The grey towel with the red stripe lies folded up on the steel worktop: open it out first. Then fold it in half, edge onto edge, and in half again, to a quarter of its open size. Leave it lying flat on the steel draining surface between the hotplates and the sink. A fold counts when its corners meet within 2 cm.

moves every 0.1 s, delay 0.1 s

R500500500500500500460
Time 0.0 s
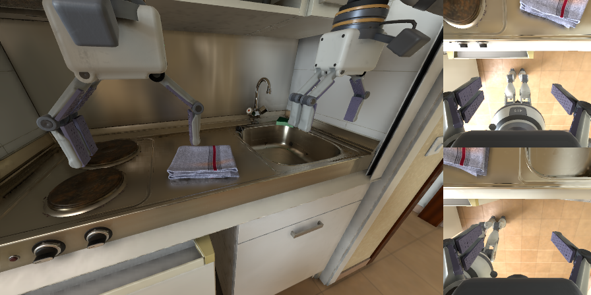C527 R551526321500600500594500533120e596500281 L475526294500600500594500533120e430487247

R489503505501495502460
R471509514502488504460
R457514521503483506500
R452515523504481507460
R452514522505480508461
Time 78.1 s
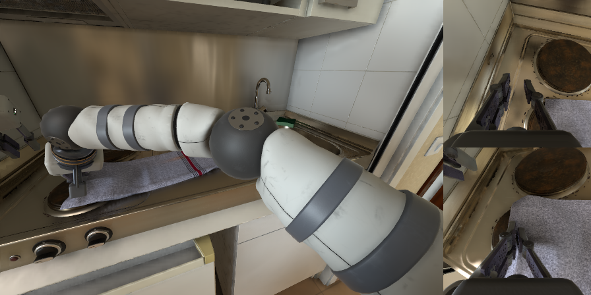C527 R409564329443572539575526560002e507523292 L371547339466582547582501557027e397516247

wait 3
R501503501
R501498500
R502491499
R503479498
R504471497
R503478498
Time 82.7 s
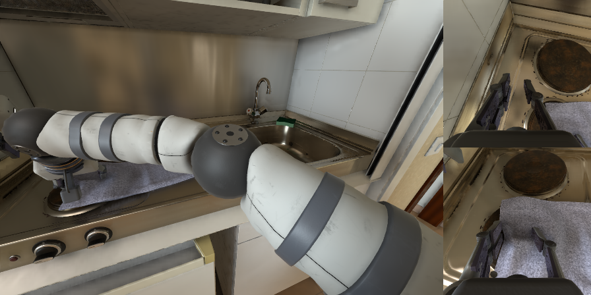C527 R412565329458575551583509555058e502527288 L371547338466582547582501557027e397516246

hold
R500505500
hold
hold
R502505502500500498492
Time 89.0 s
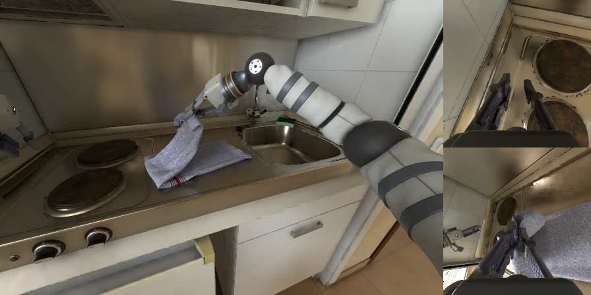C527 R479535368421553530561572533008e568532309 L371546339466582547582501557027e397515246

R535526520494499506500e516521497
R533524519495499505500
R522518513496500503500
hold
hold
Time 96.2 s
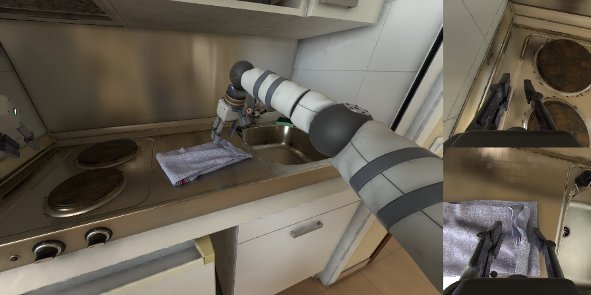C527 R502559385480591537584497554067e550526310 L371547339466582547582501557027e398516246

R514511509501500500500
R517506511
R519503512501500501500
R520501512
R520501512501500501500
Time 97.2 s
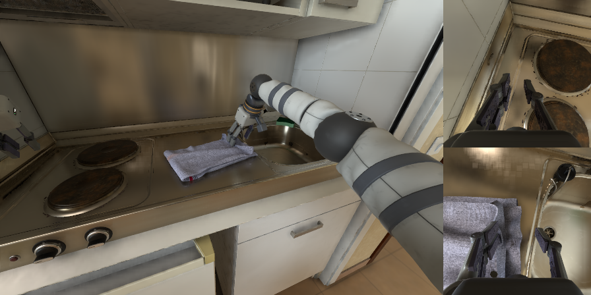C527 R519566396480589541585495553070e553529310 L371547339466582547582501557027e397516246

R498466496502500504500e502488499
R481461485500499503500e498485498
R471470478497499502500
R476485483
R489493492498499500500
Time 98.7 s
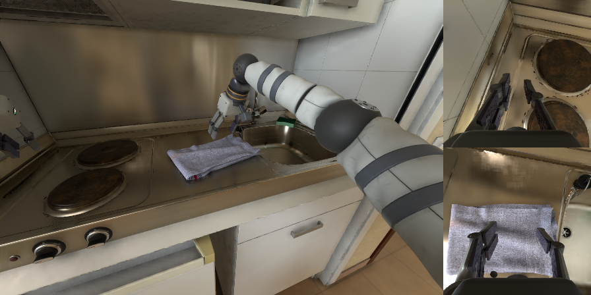C527 R499554382474590536585503553085e552524309 L371547339466582547582501557027e398516246

R458524475496499499500e483512501
R468528481497500499500
R479527487497500500500
R491526494498500500500
R497519498499499500500
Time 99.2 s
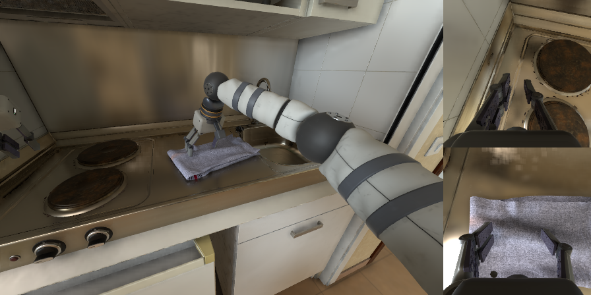C527 R482566373475592531585505553090e545529310 L371547339466582547582501557027e397516246

R500510500
R499504499500500500500
R495503496500503500500
R490502493500505500500
R487502490500507500500
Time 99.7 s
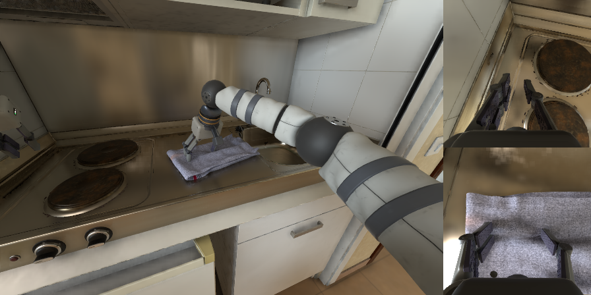C527 R481570372476592531586505552090e545531310 L371547339466582547582501557027e397516246

R486502489500507500500
R486502489500507500500
R486502490499507500500
R486502490499507500500e489502498
R487500490500507500500
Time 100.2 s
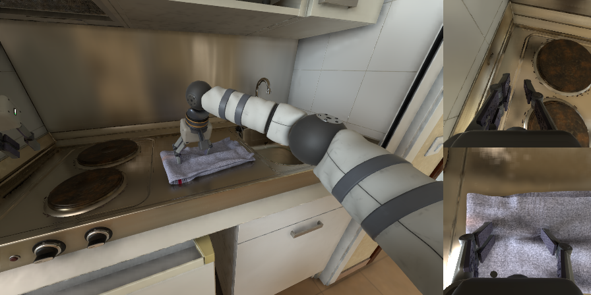C527 R474570366480592534591505541090e541529309 L371547339466582547582501557027e397516247

R492488493500505500500
R499475499
R514470509501501502500
R527476516502500504460
R538485523503500504460e532500505
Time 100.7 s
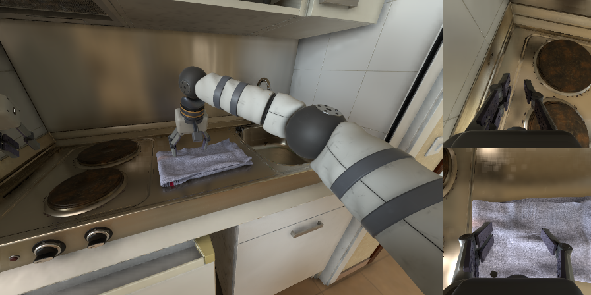C527 R475561366481591536593506536090e539526308 L371546338467582547582501557027e398515246

R542491526503500505460e535505505
R543494526503501505500e534506504
R544493527503501505460e532504501
R544493526503501504480e527503500
R544493527503501504500e525503498
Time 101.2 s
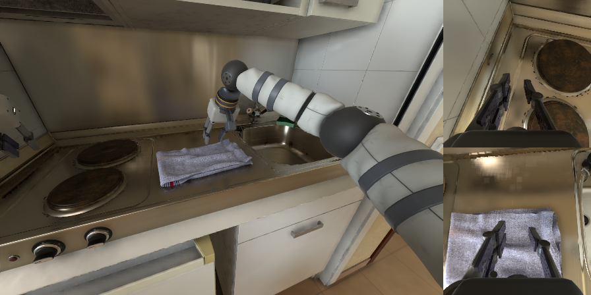C527 R496556378473587540593512536035e555527310 L371546338467582547582501557027e397515246

R543494526503501505500e523503498
R541494525503500505500e519503498
R527496516
R511498507
R500499501501501499500
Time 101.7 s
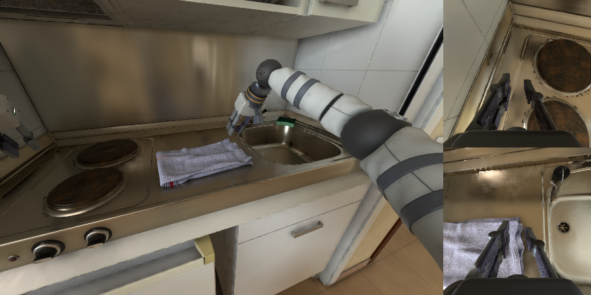C527 R513553389467584544592517536030e565528309 L371546338466582547582501557027e397515246

R499500500
hold
hold
R497507502496499506482
R494513503492498511500
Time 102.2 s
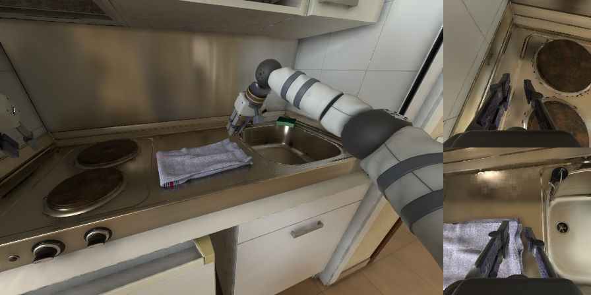C527 R513553389468584544592516536030e565527309 L371546338466582547582501557027e398515246

R494518503491497511500
R495518502493498508500
R498517499496499504500
R500516497498499501500
R502512496
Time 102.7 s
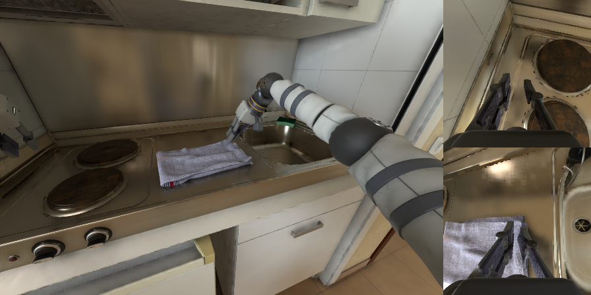C527 R511562390455583533587533536012e561531310 L371546338466582547582501557027e398515246

R502510496
R501508498
R500508500
R499509502
R499508502
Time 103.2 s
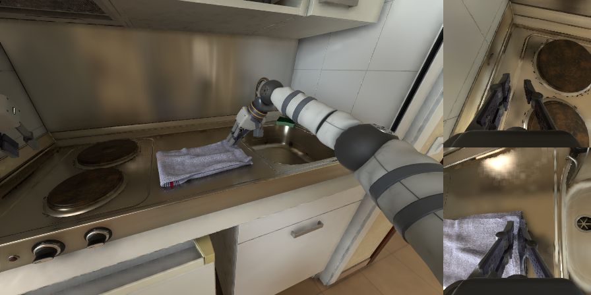C527 R512566389455583533587533536012e565534310 L371546338466582547582501557027e397515246

R499505502
R500501501
R500493502501501500500
R499484504503502501500
R496481512506502502500
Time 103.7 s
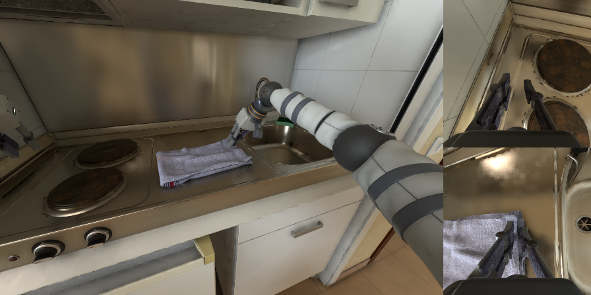C527 R512566390455583534588533536012e564534310 L371546338466582547582501557027e397515246

R494485518507503503500
R493495520507503503500
R495504517506502502500
R497510511504501501500e495511501
R498512507503501501500e499512501
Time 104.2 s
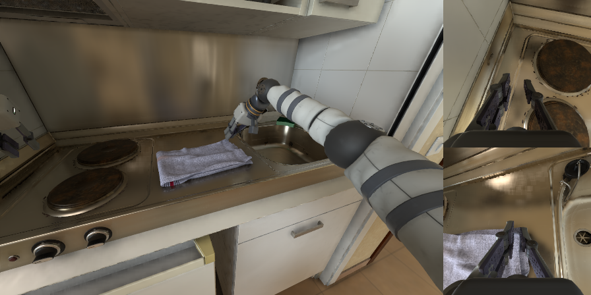C527 R509563397454577543588533536012e560533310 L371546338466582547582501557027e397515246

R498513505502501501500
R499513505502501501500
hold
R500503501
R501494500
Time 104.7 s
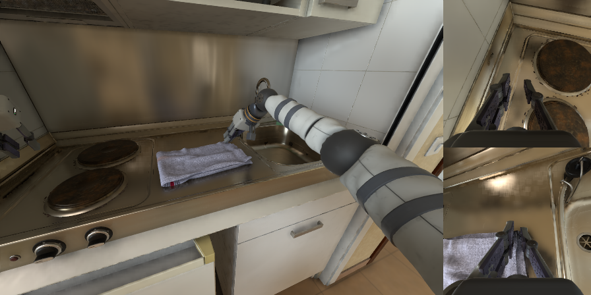C527 R508567400453575546587533536012e559537311 L371547339466582547582501557027e397516247

R502484500501500499500
R506476496502501497500
R510474491503501493528
R516477486503501488500
R518480484503500485500
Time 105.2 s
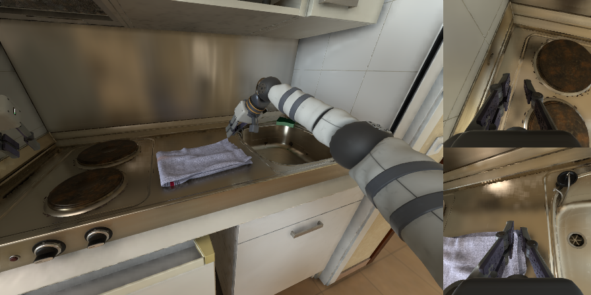C527 R511558397458577549590526536012e562533310 L371546339466582547582501557027e397516246

R513487488502500489500
hold
hold
hold
hold
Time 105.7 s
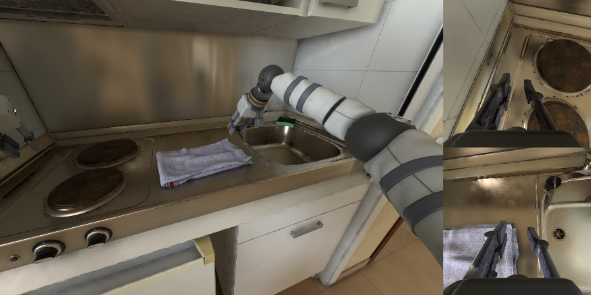C527 R515554393468580551592514536040e567529309 L371547338466582547582501557027e398516246

hold
R501500500
hold
hold
hold
R505501479494499501472
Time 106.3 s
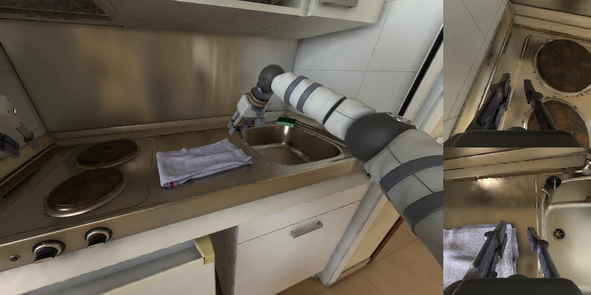C527 R516554393468580551592514536040e567529309 L371547338466582547582501557027e397515246

R510502458487497502500e527504494
R514503446483496503500e533505492
R514507447482495502500e528506492
R513517452484496499500
R512523460488497496500
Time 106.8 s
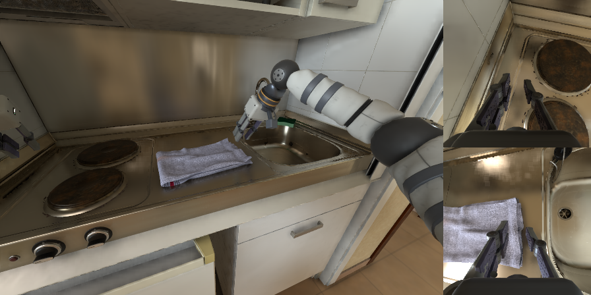C527 R520555376464587534590524536025e579530306 L371547338467582547582501557027e397516246

R509525475492498496500
R505522489
R503519498
R503516501
R503510501
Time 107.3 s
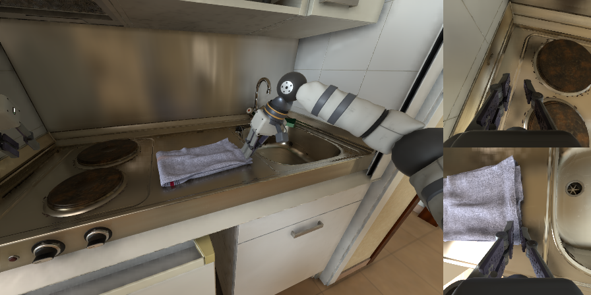C527 R524566364466591523590524536012e586534303 L371546338467582547582501557027e398515246

R501503501
R499490503500500501500
R495480509499500502500
R488479521500500503500e475493510
R482488530501501504500e467496513
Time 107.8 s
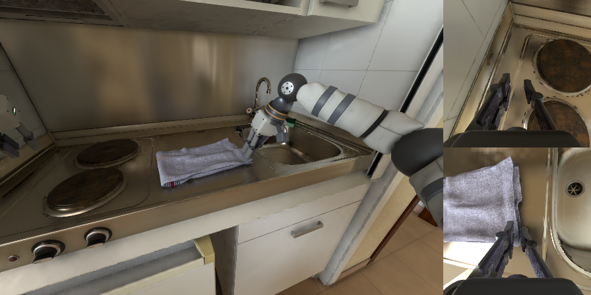C527 R524564366464591523590526536012e585533303 L371546338466582547582501557027e397515246

R483500529502501503500e471500510
R488507521502501502500
R494511511
R497514506
R498514504
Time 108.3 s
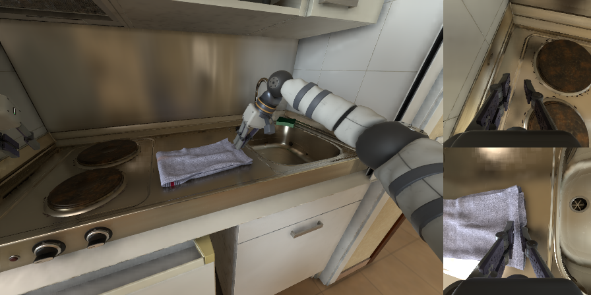C527 R518564377461589523589529536012e573533308 L371546339466582547582501557027e397516246

R499512503
R500508502
R500502502501500501500
R497492507502501503500
R494483515505502505500
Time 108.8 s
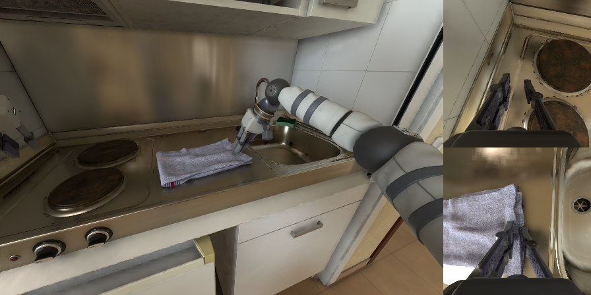C527 R517568379460588524588530536012e573535309 L371547339466582547582501557027e397516247

R488482527508503506500
R485490534510504506500
R486502531509504504500
R491510521506502502500
R496514511
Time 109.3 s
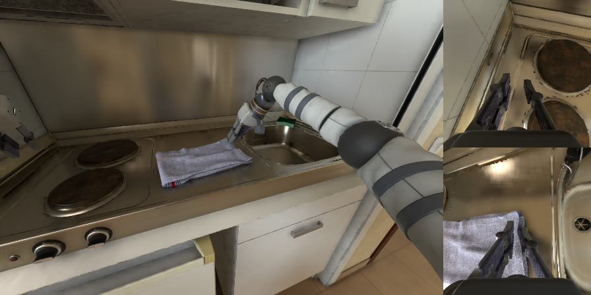C527 R512563390455582536587533535012e565533310 L371547338466582547582501557027e398515246

R498515505e499511501
R499511502501501500500e502509501
R500503502
R501490506503502501500
R500482512506502502500
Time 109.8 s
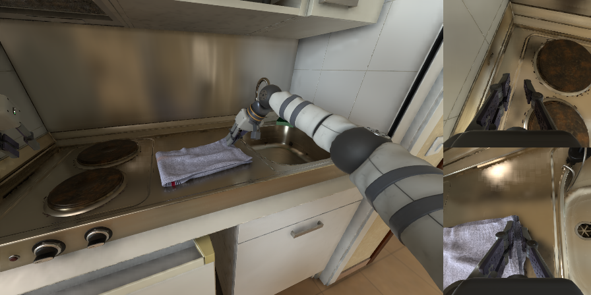C527 R511567393454580539587533536012e563536311 L371546338466582547582501557027e397515246

R500484519508503503500
R499495521508503503500
R499507518506502502500
R499511511
R500513507502501501500
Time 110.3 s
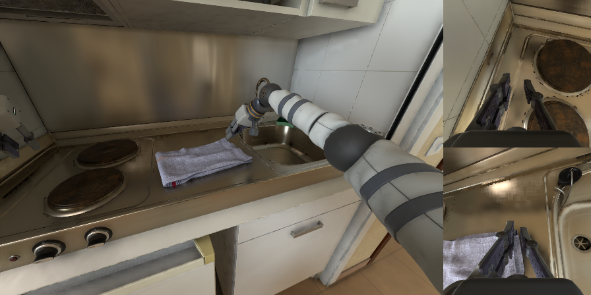C527 R511564401453574548588533536012e560535311 L371547338466582547582501557027e398515246

R500513505
R501509504
hold
R500502501
R500500500
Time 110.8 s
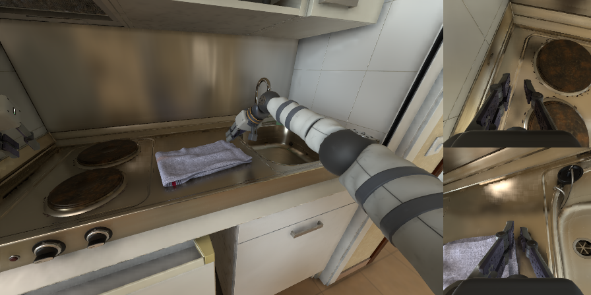C527 R511568403452572550587533536012e558537311 L371546338466582547582501557027e397515246

R500491500
R501481499501500499500
R504474493502500496500
R509473484502501492528e524489496
R514474475501500488500e528488495
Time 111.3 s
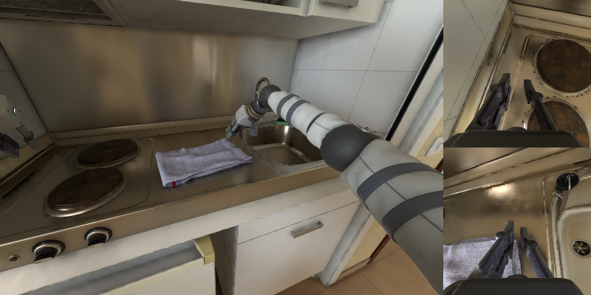C527 R511562402454573551588531536012e560534311 L371546338466582547582501557027e398515246

R516478472500500485500
R512486480500500489500
R505495491
hold
hold
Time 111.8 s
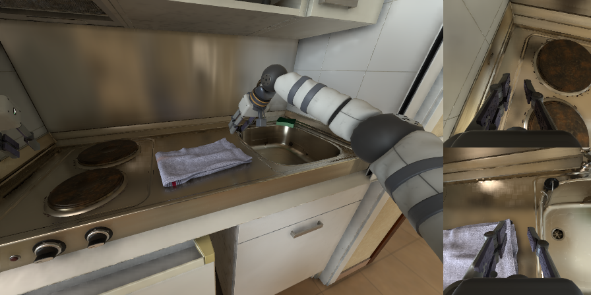C527 R517553393467579553592515535040e570529309 L371547339467582547582501557027e398516247

hold
hold
R500500500
hold
hold
R487507512504500501472
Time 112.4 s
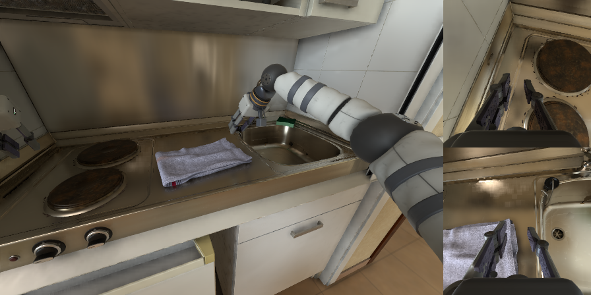C527 R517553393467579552592515536040e570529308 L371547338466582547582501557027e398515246

R476514523507500502500
R474519526508500501500
R481517520506500500500
R490516512505500499500
R495515507503500498500
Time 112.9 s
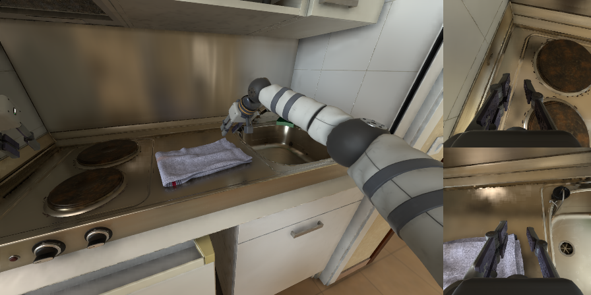C527 R508560402466573559592513537029e560532310 L371546338466582547582501557027e397515246

R499515505
R499513503
R500513502
R500511501
R500508501
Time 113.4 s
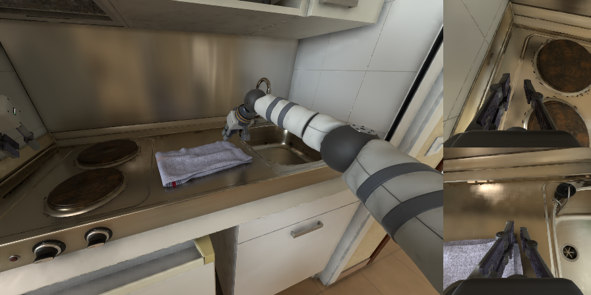C527 R507567404467573560592510537012e558535311 L371547338466582547582501557027e397515246

hold
hold
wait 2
R501501501
R502492500501500500500e502500501
R504482499502499500500
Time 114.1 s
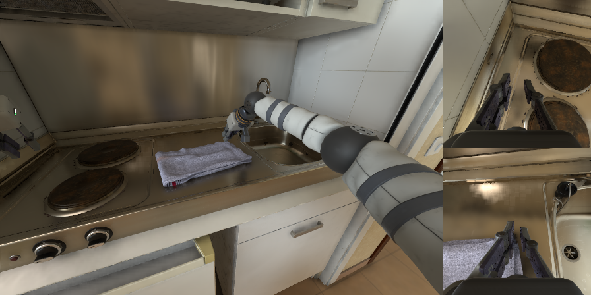C527 R507567404467573560592511537012e559535311 L371547339466582547582501557027e397516247

R512478498505495501500
R522481497507490502500
R532490496508484502500
R537495495508480502500
R539497495509478502500
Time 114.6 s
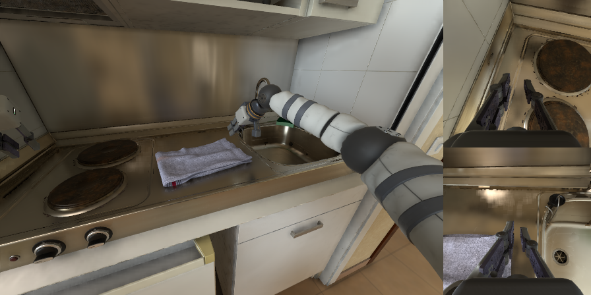C527 R515559403458567562587509549012e570536309 L371546338467582547582501557027e397515246

R540497495509478502500
R541497495509478502500
R538497495508479502500
R524498496506486502500
R510500498
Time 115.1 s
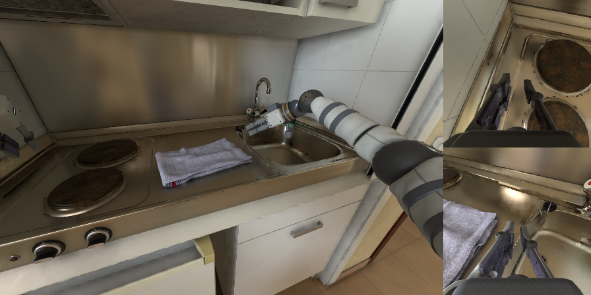C527 R534557400436557552563501578012e582540305 L371546338467582547582501557027e397515246

R501501500
hold
hold
R488501490490504501533e500500501
R477501481479509502500e498496501
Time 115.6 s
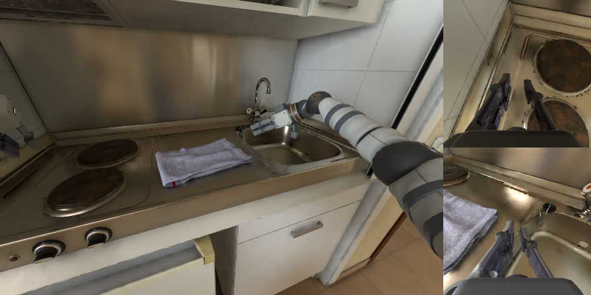C527 R537557400432555549559500581012e582541305 L371546338466582547582501557027e398515246

R469500475473512502500
R470500475473513502500
R470501475473513503500
R470501475473512503500
R471502476474512503500
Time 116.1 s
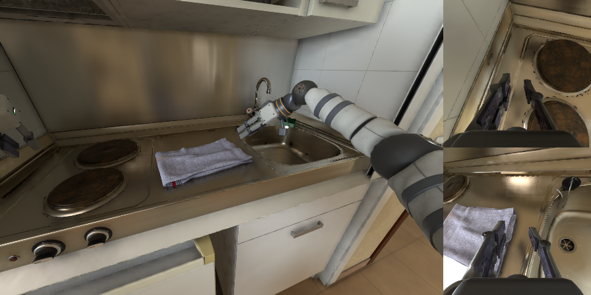C527 R523558389438570537572532561045e580537306 L371546338466582547582501557027e398515246

R473504478476511502500
R482509486484507501500
R491513494e494507503
R498515499498500501500
R500513500
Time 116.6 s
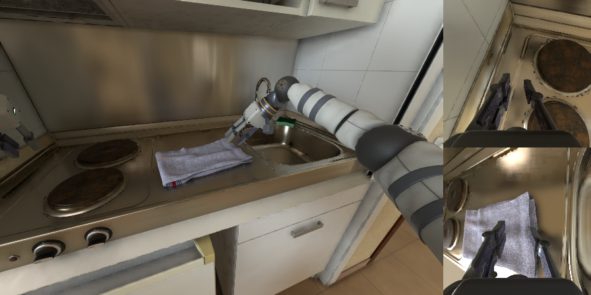C527 R513561380441577522579550537045e574534308 L371546338466582547582501557027e398515246

R500510501
R500509501
R500506501
hold
R500502500
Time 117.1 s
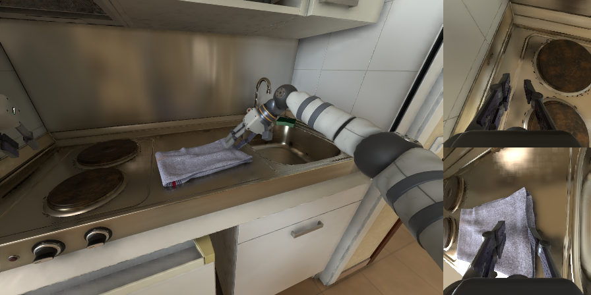C527 R513565380440577522578551537045e574537308 L371546338466582547582501557027e398515246

hold
hold
R500496500
R500490500501501500500
R500486502502501500500
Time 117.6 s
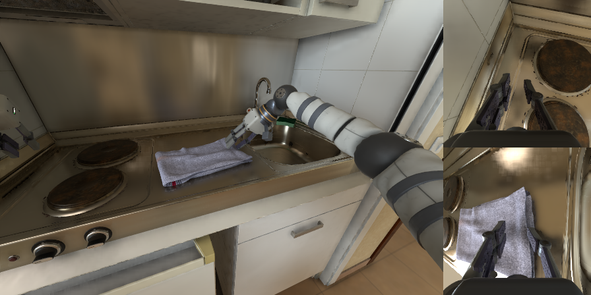C527 R513565380440577522578551537044e574537308 L371546338466582547582501557027e398515246

R498486505503502500500
R493490514503502501500
R488495523505503502500
R486498528506503503500
R486499527506504503500
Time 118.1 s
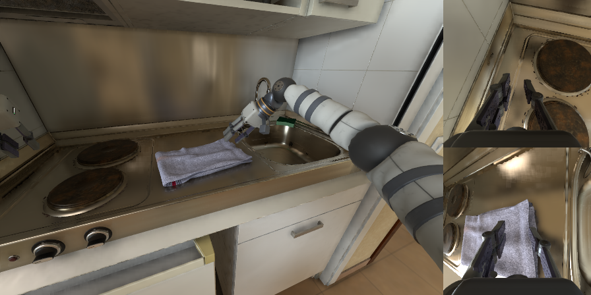C527 R511560385440575527578550537045e569534309 L371546338466582547582501557027e397515246

R491499518
hold
hold
hold
hold
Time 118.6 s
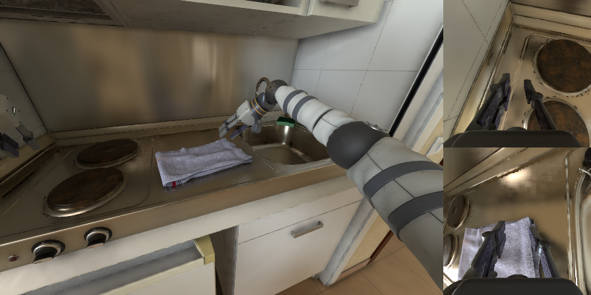C527 R507559392439572533578550537045e561533310 L371546338466582547582501557027e397515246

R500507499
R500513497
R500514498
R500510500
R499507500
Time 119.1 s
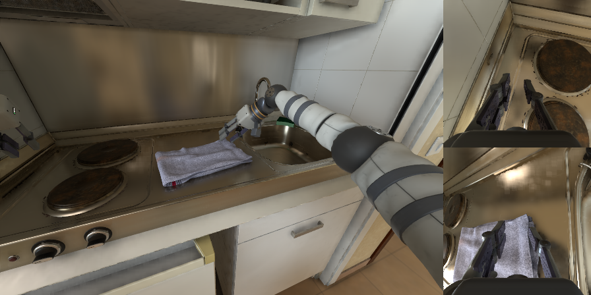C527 R507563392439572533579550537045e564535310 L371546338466582547582501557027e397515246

R499507501
hold
R500502500
R500501500
hold
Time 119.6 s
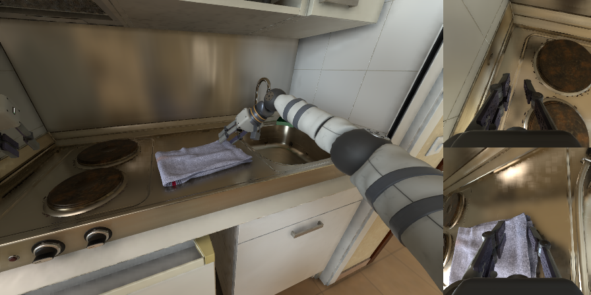C527 R507565392439572533578550537045e564537310 L371546338466582547582501557027e398515246

hold
hold
R500494500501500500500
R502487500
R505483501503500500500e503496499
R509484503505498500500
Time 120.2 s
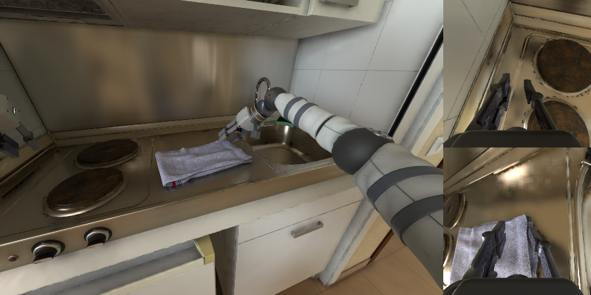C527 R507563392439572534578550537045e564536310 L371546338466582547582501557027e398515246

R519489505511494498500
R528495507517490496500
R534497508521487495500
R535497509522487495500
R535498509522487494500
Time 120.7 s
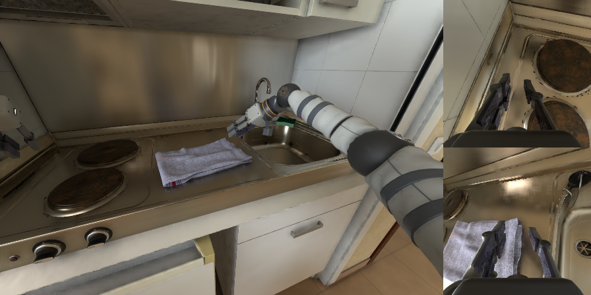C527 R517559395437566541575536556045e573537309 L371547339466582547582501557027e397516246

R535498509521487494500
R535498508521486494500
R533498508520487495500
R522499506514492497500
hold
